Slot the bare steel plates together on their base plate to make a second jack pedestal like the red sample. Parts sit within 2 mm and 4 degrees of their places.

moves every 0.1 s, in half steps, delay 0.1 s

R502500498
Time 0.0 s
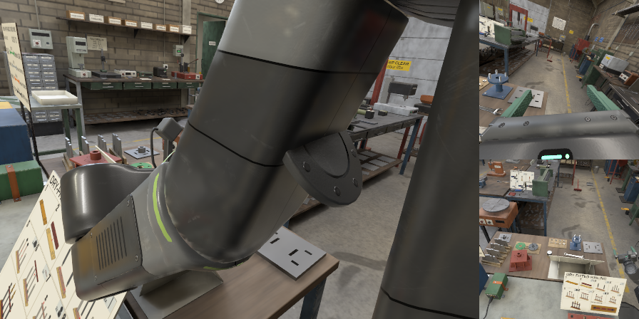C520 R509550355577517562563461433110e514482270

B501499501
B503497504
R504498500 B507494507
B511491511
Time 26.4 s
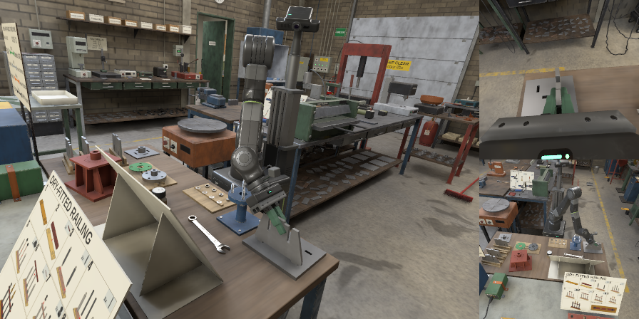C520 R541613416554568450429504430008e514497494

R504502508
R502500506498500502500
hold
hold
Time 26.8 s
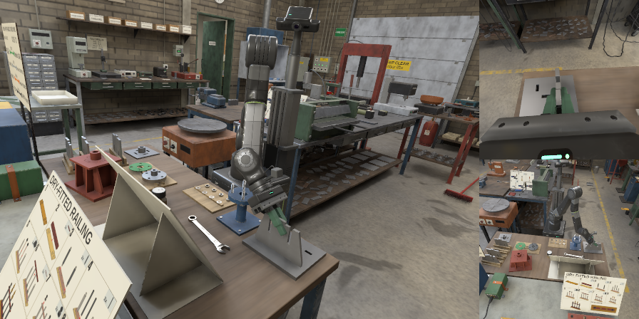C520 R542614417552568448429500430008e516496494

R500496504
hold
R500500502500500500518
hold
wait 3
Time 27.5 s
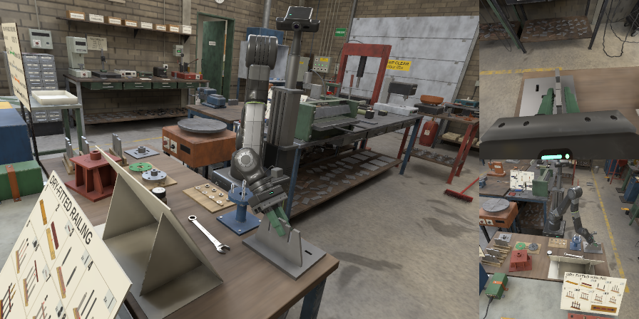C520 R542614417551568448429500430026e516497494

hold
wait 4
R498488502
R498470502
R498444504
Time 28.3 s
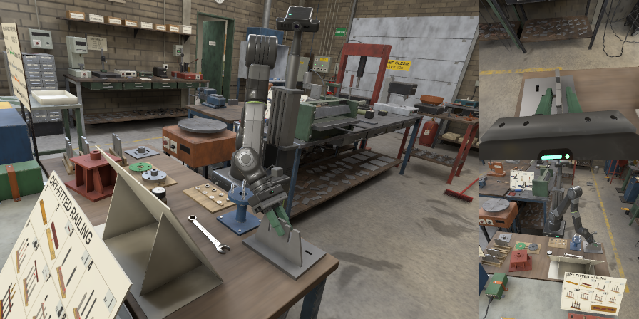C520 R542613417551568448429500430026e516496495

R490422506500504500500
R460412513500516500500
R428416523500530500500
R405432532500538500500
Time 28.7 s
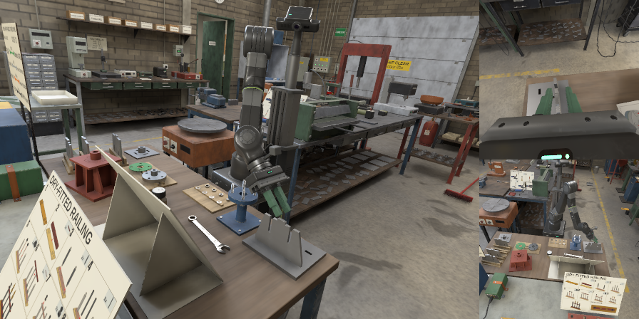C520 R536597419547568444423500436026e514489508

R397450534502542500500
R393464534502544500500
R391474536500544500500
R391480540500544500500
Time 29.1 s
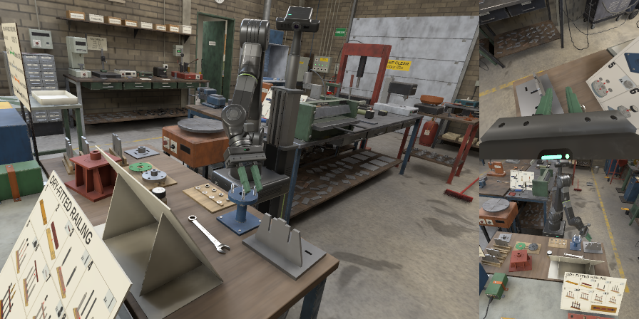C520 R514586426528569433407501462026e511482526

R391482540500544500500
R391484540500546502500
R391486542500546502500
R391488544500544500500
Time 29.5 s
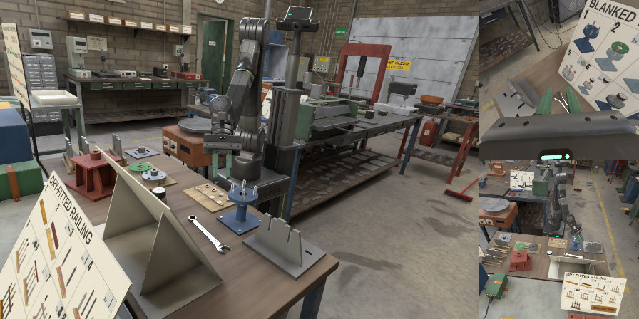C520 R491583434505568427400501494026e511480537

R391488546500544500500
R391490546502546502500
R391490548502546502500
R391492548500546502500
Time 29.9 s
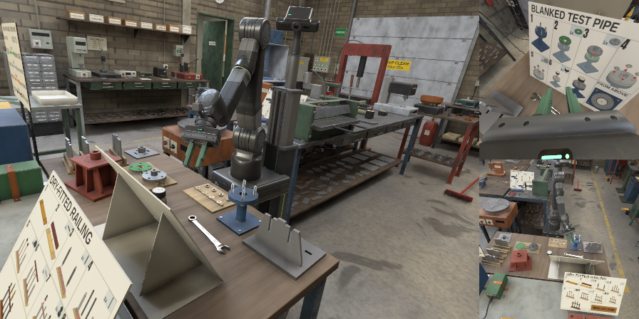C520 R468580444481569430404501527026e511479543

R393494550500544502500
R393494550500544500500
R393494552500546500500
R395494554502546502500
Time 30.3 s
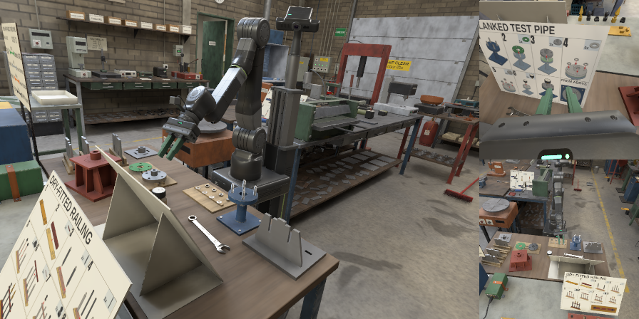C520 R445579455460568439417501556026e510479544

R395494556502546502500
R395494556502546502500
R397496556500546500500
R399498558500544500500
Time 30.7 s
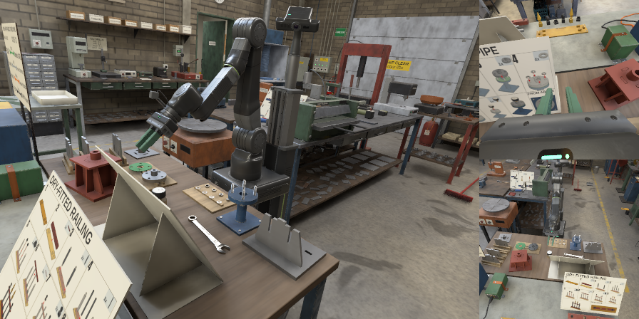C520 R422577467442568456440500580026e507480542

R399498560502544502500
R401500560502546502500
R401500560502546500500
R403502560502546500500
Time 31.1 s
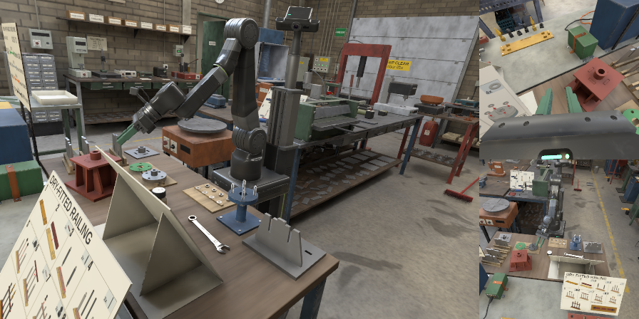C520 R401577479431568477469500595026e499481537

R405504562502544502500
R405506564500544502500
R407506564500546502500
R409506564502546502500
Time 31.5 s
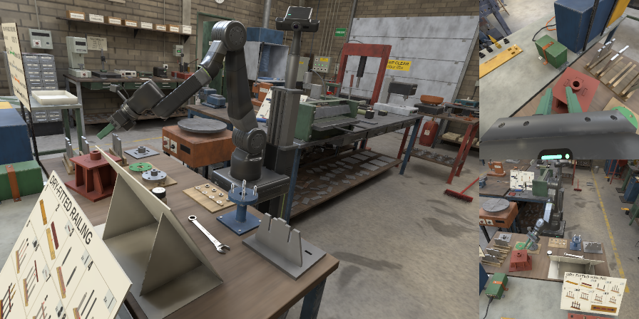C520 R380578493427568501501500600026e488485532

R409508564502544500500
R411510566502544500500
R413512568502546502500
R415514568502546502500
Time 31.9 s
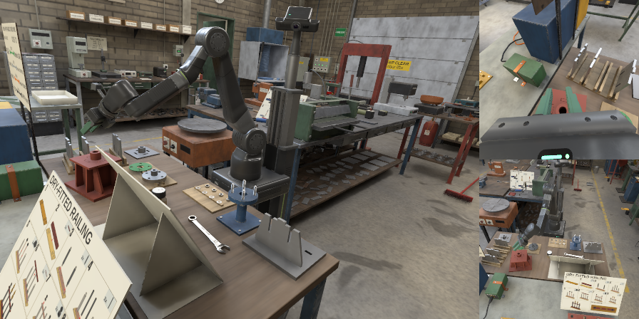C520 R361579507431568525534499594026e474492527

R415516570500544500500
R415520572500544500500
R415526574502544502500
R419534574502540502500
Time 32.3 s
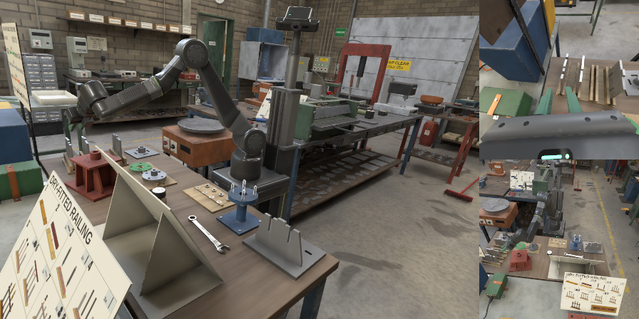C520 R342583522443568546563500578026e456503523

R427540573500534502500
R443540563500526502500
R459538547502516500500
R477530528502508500500
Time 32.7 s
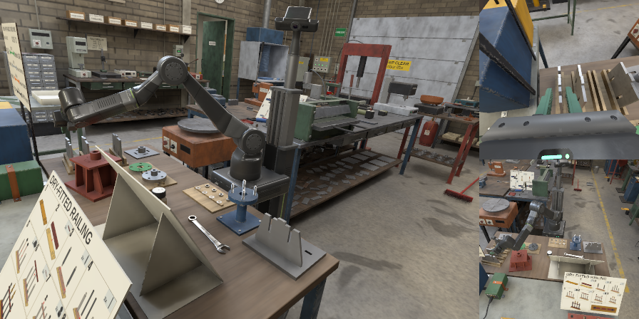C520 R327591537455567558579500562026e439519524

R490520516
R498508506500500502500
hold
R502498500
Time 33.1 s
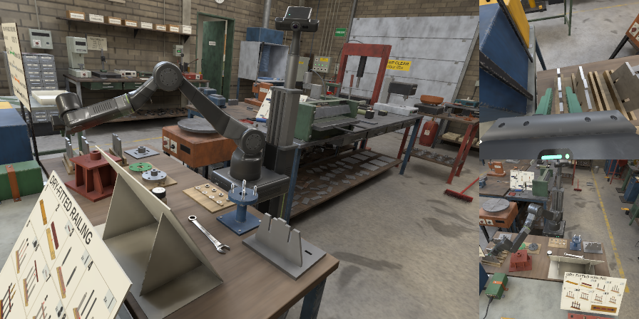C520 R325595540456567560580500560026e434524524

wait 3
R504498498
R506496496
hold
hold
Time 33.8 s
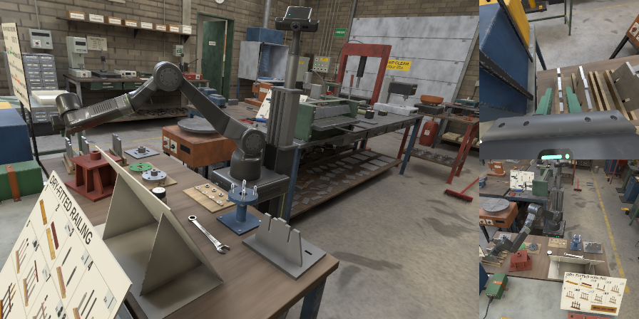C520 R325595540456567560580500560026e434524524

R504498500
hold
R502502502
R498510508
R492524516
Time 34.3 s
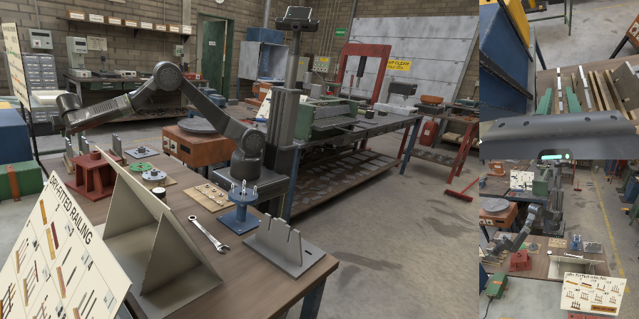C520 R325596540456567560580500560026e434524524

R481542528
R477554536500498500500
R479552534
R484542526
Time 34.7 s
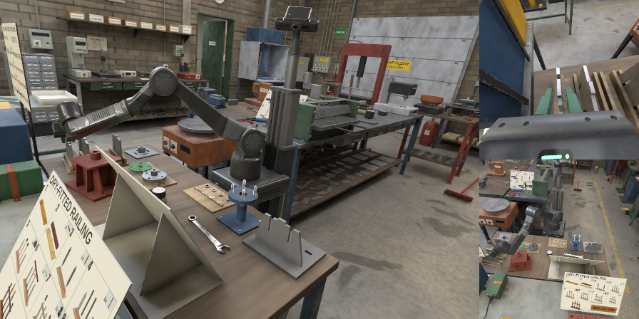C520 R321606546455567559580500560026e430529526

R490528518
R496516510
R500506504
hold
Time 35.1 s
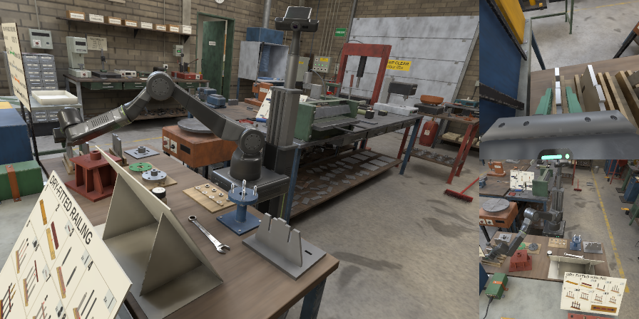C520 R318612549455567559580500560026e426534528

hold
R502496500500500500474
hold
R504498500
hold
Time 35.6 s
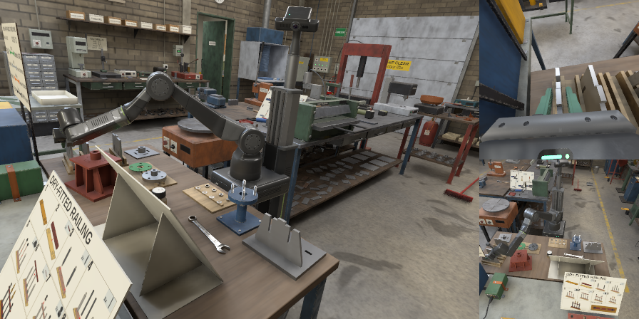C520 R318611549455567559580500560026e426534528

hold
hold
hold
hold
hold
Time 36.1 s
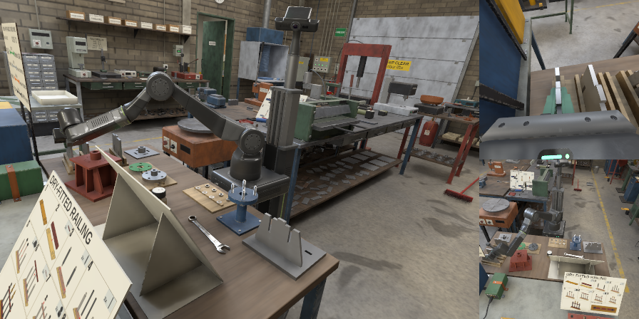C520 R318612549455567559580500560008e426534528

hold
R502484500
R502468500
R502436500
R508410498500502502500
R522382484500506504500
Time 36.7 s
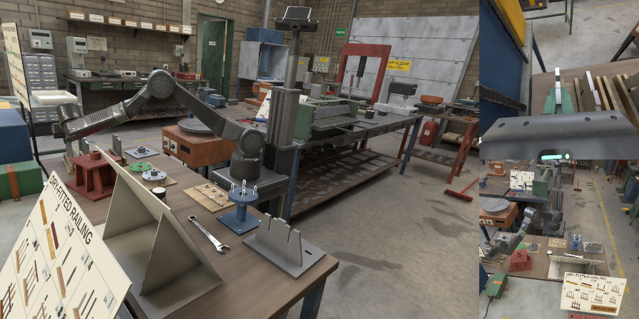C520 R318604550456567559580499560008e428532529

R541370471500512502500
R565376459500520502500
R585392454500526504500
R609414454500532502500
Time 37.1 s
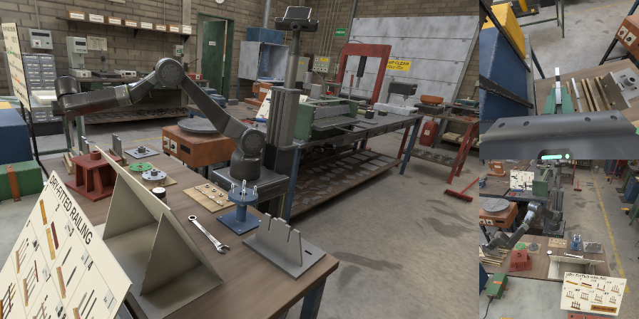C520 R328580543462567564586501551008e436521527

R627434456500536500500
R639456459500538500500
R645472461500540500500
R647486463500542500500
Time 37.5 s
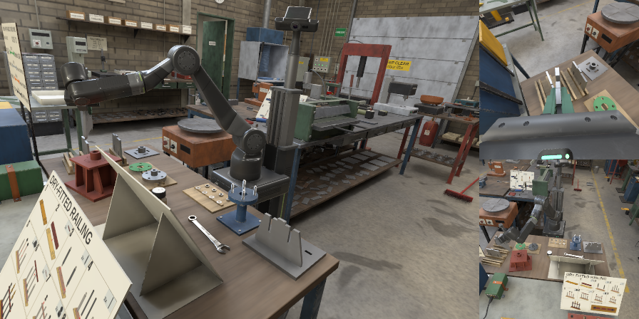C520 R355568534479567571596501527008e449509522

R647496465500542500500
R649508465500542498500
R649516465500540498500
R647522465500540500500
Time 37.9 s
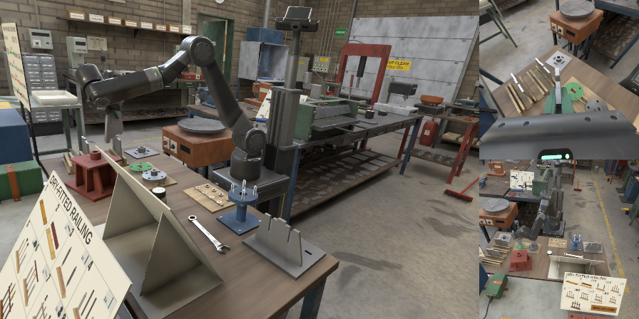C520 R385569527502568574600500498008e462500520

R645524465500540500500
R645526463500540500500
R645528461500542500500
R645526461500542500500
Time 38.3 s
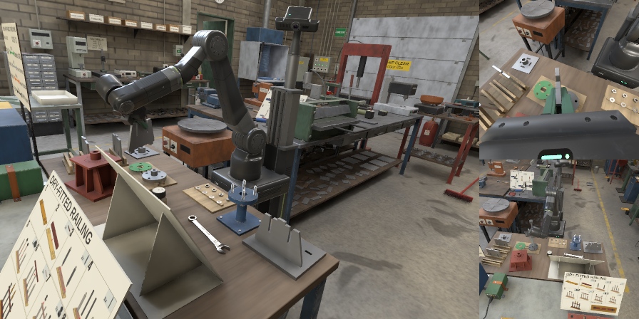C520 R416575519522568570595500469008e473495519

R643522459500542502500
R643516455498542502500
R643510451498544500500
R641500447500544500500
